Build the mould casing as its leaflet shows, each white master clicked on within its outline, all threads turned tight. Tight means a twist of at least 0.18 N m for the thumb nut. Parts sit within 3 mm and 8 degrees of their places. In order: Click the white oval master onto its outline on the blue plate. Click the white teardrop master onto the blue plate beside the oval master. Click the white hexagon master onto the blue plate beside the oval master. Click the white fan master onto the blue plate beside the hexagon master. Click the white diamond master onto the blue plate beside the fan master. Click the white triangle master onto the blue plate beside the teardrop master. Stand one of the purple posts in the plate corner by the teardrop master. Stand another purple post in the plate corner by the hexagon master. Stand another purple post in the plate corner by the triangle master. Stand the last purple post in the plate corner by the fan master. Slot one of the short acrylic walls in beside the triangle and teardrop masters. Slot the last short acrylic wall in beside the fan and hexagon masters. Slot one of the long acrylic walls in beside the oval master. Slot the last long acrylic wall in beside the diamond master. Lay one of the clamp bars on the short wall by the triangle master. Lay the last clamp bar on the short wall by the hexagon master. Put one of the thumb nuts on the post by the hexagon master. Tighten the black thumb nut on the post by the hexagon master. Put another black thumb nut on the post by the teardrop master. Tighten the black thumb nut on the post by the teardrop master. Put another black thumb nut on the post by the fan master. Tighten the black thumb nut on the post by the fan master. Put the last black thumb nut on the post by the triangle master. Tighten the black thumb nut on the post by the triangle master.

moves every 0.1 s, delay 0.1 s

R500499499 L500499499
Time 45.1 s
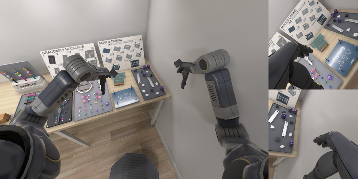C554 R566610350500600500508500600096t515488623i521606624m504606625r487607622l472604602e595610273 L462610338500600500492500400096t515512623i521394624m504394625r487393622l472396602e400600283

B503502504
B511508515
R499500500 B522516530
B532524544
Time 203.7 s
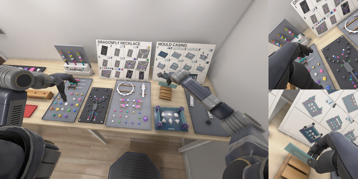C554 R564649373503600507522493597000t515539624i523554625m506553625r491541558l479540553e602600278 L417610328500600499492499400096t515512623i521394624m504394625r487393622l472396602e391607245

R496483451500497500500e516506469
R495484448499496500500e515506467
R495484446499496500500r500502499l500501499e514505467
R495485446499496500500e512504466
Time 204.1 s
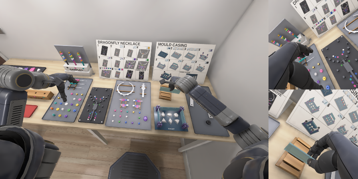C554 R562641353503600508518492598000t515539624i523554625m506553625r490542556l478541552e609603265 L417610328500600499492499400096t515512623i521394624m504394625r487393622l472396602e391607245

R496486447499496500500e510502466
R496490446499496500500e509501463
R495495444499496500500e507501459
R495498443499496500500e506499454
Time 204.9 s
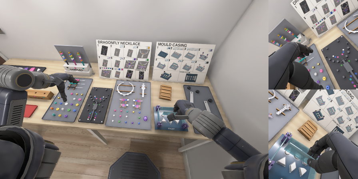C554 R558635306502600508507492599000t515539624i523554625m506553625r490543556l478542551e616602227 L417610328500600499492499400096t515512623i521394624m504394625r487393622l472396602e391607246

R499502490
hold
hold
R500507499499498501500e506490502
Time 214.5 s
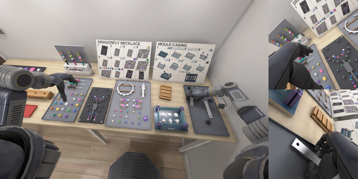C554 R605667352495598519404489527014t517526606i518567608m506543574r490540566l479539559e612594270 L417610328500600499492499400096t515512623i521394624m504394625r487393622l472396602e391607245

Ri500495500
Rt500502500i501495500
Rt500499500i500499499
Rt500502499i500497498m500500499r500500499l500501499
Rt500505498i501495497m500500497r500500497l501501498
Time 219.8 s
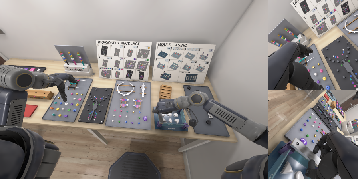C554 R539650315489598515401489500009t518530607i518563608m507545563r490543556l478542551e621590254 L417610328500600499492500400096t515512623i521394624m504394625r487393622l472396602e391607246

hold
R500504499
R500508499
R500508499
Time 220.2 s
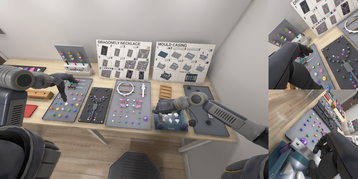C554 R539651315490598516401489500009t518530607i518563608m507545563r490543556l478542551e621590254 L417610328500600499492500400096t515512623i521394624m504394625r487393622l472396602e391607246

R500507499
hold
hold
Rt499504498i501494498
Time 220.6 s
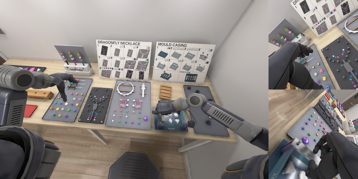C554 R539653315489598516401489501009t518530607i518563608m507545563r490543556l478542551e620592253 L417610328500600499492500400096t515512623i521394624m504394625r487393622l472396602e391607246

Rt500502499i501498499
Rt500499500i500501500
Rt500497500i500502500
Rt499496500i499504500
Rt499495500i499504500
R500500499t500498500i499504500m500500501r500499501l500500501
Rt500499500m500499505r500498504l501498503
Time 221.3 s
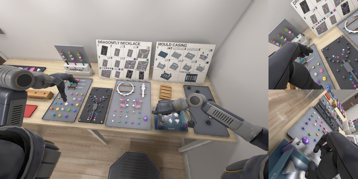C554 R539653315490598515401489501014t517527607i517566608m507545563r490543556l478542551e620592253 L417610328500600499492499400096t515512623i521394624m504394625r487393622l472396602e391607246

R501499499500501500500t500499500i500502500m500498507l501498505
R505493500499505500500m500498508r500499507l500499503
R510487501499510500500i500501499m500500506r500499505l500500502e507489492
R517488502499517500500m500500504r500499504l500500502e509487483
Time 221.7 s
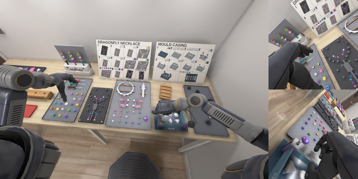C554 R539653315490598515401489502017t517524607i517569608m507543568r490541560l479540555e621591252 L417610328500600499492499400096t515512623i521394624m504394625r487393622l472396602e391607246

R523492502499524499500r500500502e509488476
R526495502499528499500m500500502r500500502e508489474
R527496503499530500500l500500502
R528497504498530500500
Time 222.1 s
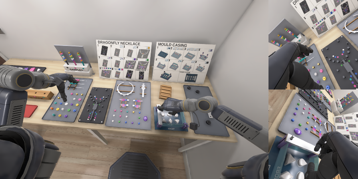C554 R549649317496599516407491537018t517524607i517570607m507543574r490540565l478540557e625586243 L417610328500600499492499400096t515512623i521394624m504394625r487393622l472396602e391607246

R528497504498530500500
R527497504498530501500l501500501
R527497504498530501500
R528497504498530500500
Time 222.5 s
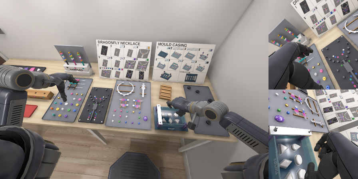C554 R562647319502599513434492574018t517524607i517570607m507543574r490540566l478540559e624587231 L417610328500600499492499400096t515512623i521394624m504394625r487393622l472396602e391607246

R528497504499530500500
R528498504499530500500
R528499504498530501500
R529500504498530501500
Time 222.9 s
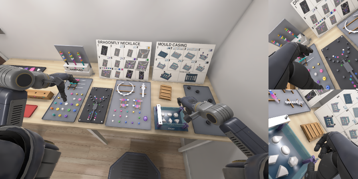C554 R573646321506599510468493594018t517524607i517570607m507543575r490540566l479540559e617599223 L417610328500600499492499400096t515512623i521394624m504394625r487393622l472396602e391607246

R529503504499530501500
R528506503499530501500
R528508503499530501500
R528510504499530501500
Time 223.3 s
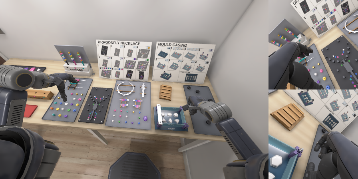C554 R587648323507600504519495598018t517524607i517570607m507543575r490540566l479540559e609610223 L417610328500600499492499400096t515512623i521394624m504394625r487393622l472396602e391607246

R528510504499530501500
R528510504499530501500e488513518
R529510504500530501500e491509520
R529510504500530501500e493507521
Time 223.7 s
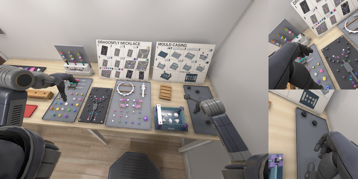C554 R600652325505600500562497579018t517524607i517570607m507543575r490540566l479540559e602618229 L417610328500600499492499400096t515512623i521394624m504394625r487393622l472396602e391607246

R528510503500529501500e495505523
R528509504501529501500e498502524
R529509504501530501500e500499526
R529509503501530501500e501496527
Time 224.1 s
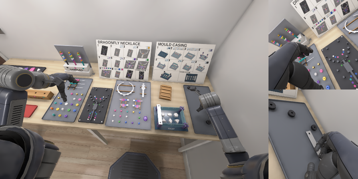C554 R612656327502600499590498544018t517524607i517570607m507543575r490540566l479540559e599620239 L417610328500600500492500400096t515512623i521394624m504394625r487393622l472396602e391607246

R528509503501529501500e502494527
R525508503501526501500
R520506502501521501500
R511503501501512500500
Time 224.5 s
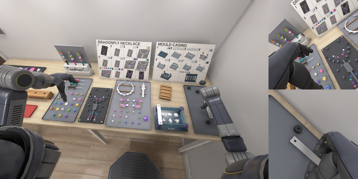C554 R623660328500600499600500506018t517524607i517570607m507543575r490540566l479540559e600618250 L417610328500600499492500400096t515512623i521394624m504394625r487393622l472396602e391607246

hold
hold
hold
R501508499
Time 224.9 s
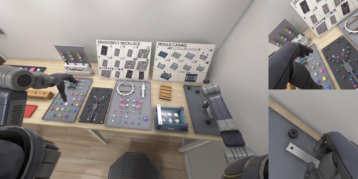C554 R627661329500600500600500490018t517524607i517570607m507543575r490540566l479540559e600618253 L417610328500600499492500400096t515512623i521394624m504394625r487393622l472396602e391607245

R502515500
R501514500
R501510499500500499500
R500506499
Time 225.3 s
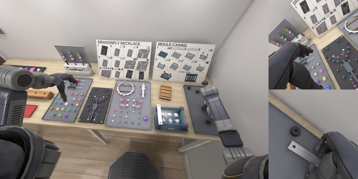C554 R628666329500600500600500490018t517524607i517570607m507543575r490540566l479540559e598618253 L417610328500600499492499400096t515512623i521394624m504394625r487393622l472396602e391607246

hold
hold
R500500499t500504500i500496501
Rt500505500
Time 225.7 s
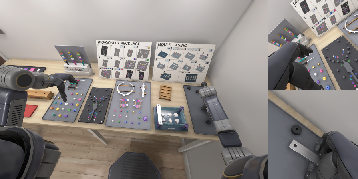C554 R628668329501600500600499490018t517524606i517570607m507543575r490540566l479540559e598619253 L417610328500600499492500400096t515512623i521394624m504394625r487393622l472396602e391607246

Ri500495500
Rt500498500i501495500
Ri501495500
Ri501495500
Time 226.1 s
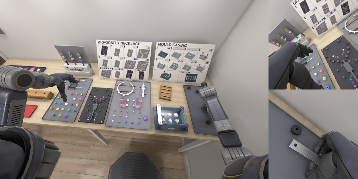C554 R628668329501600500600499490013t517527607i518565608m507543575r490540566l479540559e598619253 L417610328500600499492499400096t515512623i521394624m504394625r487393622l472396602e391607246

Ri500495500
Rt500502499i500499499m500500499
Rt500505498i500498498m500500497r500500498l500500499
Rt501507498i501496497r500500497l500500497
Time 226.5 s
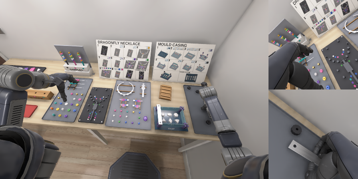C554 R628668329501600500600499490012t517526606i518561607m507543574r490540566l479540559e598619253 L417610328500600499492499400096t515512623i521394624m504394625r487393622l472396602e391607246

R500499499m500500497l501500497
Rt500506499i501493498m500500497r500500497
Rt500506498m500500497r500500497l501501498
Ri501492497m500500497l500500498
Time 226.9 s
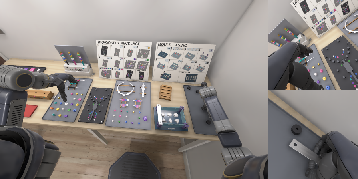C554 R628668329501600500600499490009t518529606i518562607m507544570r490540562l479540556e598619253 L417610328500600499492499400096t515512623i521394624m504394625r487393622l472396602e391607246

Rm500500497r500500497l500500498
R500499499500499500500m500500497l500500498
R498494498500495500500m500500497r500501497l500501498
R494488497500489500500e504500489
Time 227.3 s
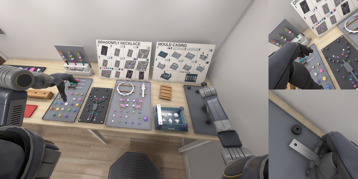C554 R627667329501600500600499492009t518529607i518562608m507544566r490540559l479540553e598619252 L417610328500600499492499400096t515512623i521394624m504394625r487393622l472396602e391607245

R490486496500481501500m500501498r500501498l500501498e504501481
R486487495500475501500e501504474
R484490494500472500500e499505471
R484491494500471500500m500501499r500501499e499503471
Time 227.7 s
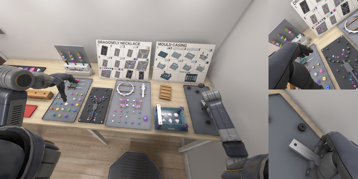C554 R623662328500600500597500523009t518530607i518562608m507545564r490541557l478541551e599620244 L417610328500600499492499400096t515512623i521394624m504394625r487393622l472396602e391607246

R483491494500470501500e500501471
R483490494500469501500e502498472
R483490494500469500500r499502499e505494474
R484491494500470500500e508490477
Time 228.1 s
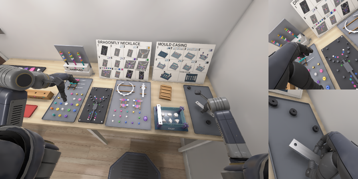C554 R615658325500600499576500565010t518530607i518562608m507545563r490542556l478541551e599620232 L417610328500600499492499400096t515512623i521394624m504394625r487393622l472396602e391607246

R484491493500470501500e511488480
R484491494500470501500e514485482
R484491494500471501500e517481486
R484491494500471500500
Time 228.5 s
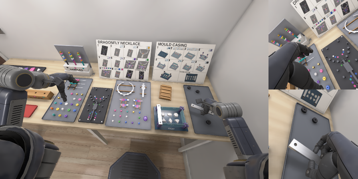C554 R608654323500600499540501592010t518530607i518562608m507545563r490543556l478541551e604615222 L417610328500600499492499400096t515512623i521394624m504394625r487393622l472396602e391607246

R484491494499470500500
R484491494499470501500
R484491494500470501500
R484492494500470500500
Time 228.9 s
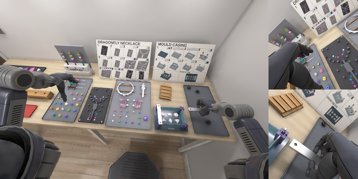C554 R600651321501600498495502600010t518530607i518562608m507545563r490543556l478541551e612606219 L417610328500600499492499400096t515512623i521394624m504394625r487393622l472396602e391607246

R484492494500470500500
R484492494499470501500
R484492495499470501500
R483493495500470500500
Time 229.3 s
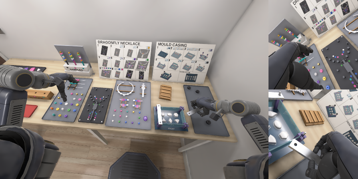C554 R593647318501600498451503587010t518530607i518562608m507545563r490543556l478541551e617598220 L417610328500600499492500400096t515512623i521394624m504394625r487393622l472396602e391607246

R483493494500470500500
R483493493500469500500e508491520
R483495493500469500500e507491522
R484497494500470500500e505493524
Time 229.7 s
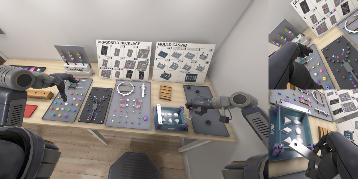C554 R586645316503600499417503556010t518530607i518562608m507545563r490543556l478541551e621595228 L417610328500600499492499400096t515512623i521394624m504394625r487393622l472396602e391607246

R483499494500471500500t499505497e504494525
R484501494500472500500
R487503495499476500500
R490505496499482500500
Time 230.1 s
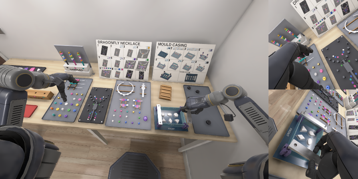C554 R579645313503600500401503515009t517530607i518562608m507545563r490543556l478541551e622592238 L417610328500600499492499400096t515512623i521394624m504394625r487393622l472396602e391607246

R495503497500490500500
R498501498
hold
hold
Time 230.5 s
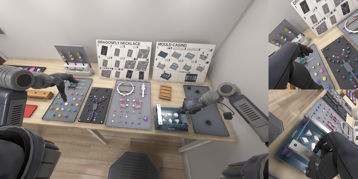C554 R577646313503600500400503503009t517530607i518562608m507545563r490543556l478541551e622592242 L417610328500600499492499400096t515512623i521394624m504394625r487393622l472396602e391607246

R500500499501501502500
R500500499502501505500
R500502498502501504500
R500503498502500501500
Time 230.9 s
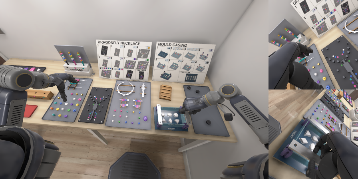C554 R577646313499600501400499504009t517530607i518562608m507545563r490543556l478541551e621594241 L417610328500600499492499400096t515512623i521394624m504394625r487393622l472396602e391607246

R499503499502500500500
R500503499
R500503499500501500500
R500503499
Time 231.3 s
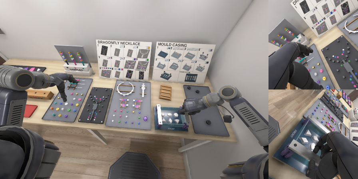C554 R577648313498600503400498504009t517530607i518562608m507545563r490543556l478541551e621595239 L417610328500600499492499400096t515512623i521394624m504394625r487393622l472396602e391607246

R500502499
R500501499
R500501499499500500500
R499500499499499500500
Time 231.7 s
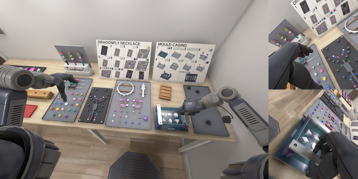C554 R577649313498600503400498505009t517530607i518562608m507545563r490543556l478541551e620596239 L417610328500600499492499400096t515512623i521394624m504394625r487393622l472396602e391607246

R499500499
R499500499500498500500
R500500499499499500500
R500500499498500500500
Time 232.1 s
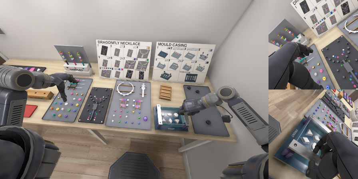C554 R576650313498600502400498502010t517530607i518562608m507545563r490543556l478541551e620596240 L417610328500600499492499400096t515512623i521394624m504394625r487393622l472396602e391607246

R500501499498501500500
R500501500498501500500
hold
hold
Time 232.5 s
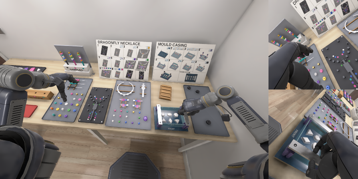C554 R576650313498600499400498504009t517530607i518562608m507545563r490543556l478541551e620596242 L417610328500600499492499400096t515512623i521394624m504394625r487393622l472396602e391607246

hold
R501504499e501498501
R501508499
R500508499
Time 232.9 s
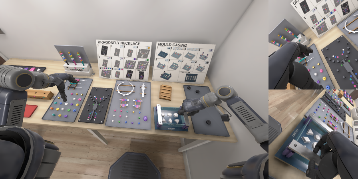C554 R577652313498600499400498504009t517530607i518562608m507545563r490543556l478541551e620595242 L417610328500600499492500400096t515512623i521394624m504394625r487393622l472396602e391607246

R499506499
R499503499
R500501499
hold
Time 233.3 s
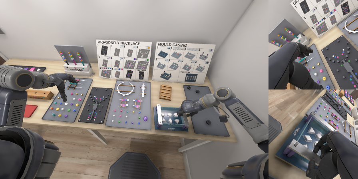C554 R577654313498600499400498504009t517530607i518562608m507545563r490543556l478541551e620596242 L417610328500600499492499400096t515512623i521394624m504394625r487393622l472396602e391607246

Rt499504497
Rt499503499i501493497
Rt500501499i501498499
Rt500499500i500501500
Rt500498500i500502500
Rt500496501i499503500
Rt499495500i499504500
Rt500497500
Rt500499499i500503499m500499505r500498504l500500503
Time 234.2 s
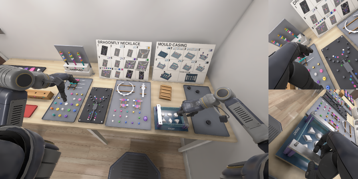C554 R577654313498600499400498504015t517526607i517566608m507545563r490543556l478541551e620596242 L417610328500600499492499400096t515512623i521394624m504394625r487393622l472396602e391607246

R500497499m500498507r500499504l500499503
R500485499m500498507r500498507l501498506
R500471499m500500506r500499504l501499503
R500465498r500500504l500500503e508484502
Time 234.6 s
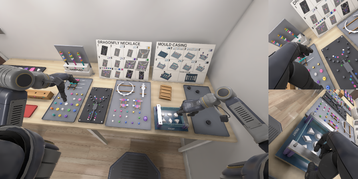C554 R577651313498600499400498504017t517525606i517569607m507543570r490542560l478540555e620596242 L417610328500600499492499400096t515512623i521394624m504394625r487393622l472396602e391607246

R499467498m499500503r500500502l500500502
R499480499r500500502
Rm500500501r500500502
R500499499r500500502l501500501
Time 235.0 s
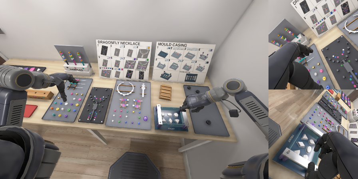C554 R577639313498600499400498504017t517525606i517569607m506543574r490541564l478540558e623590242 L417610328500600500492500400096t515512623i521394624m504394625r487393622l472396602e391607246

Rr500499501
Ri500500501
R500500499t501498504i499504506m500500504
Rt501489513i500515515m499505522
Rt501476517i501528516m498528544
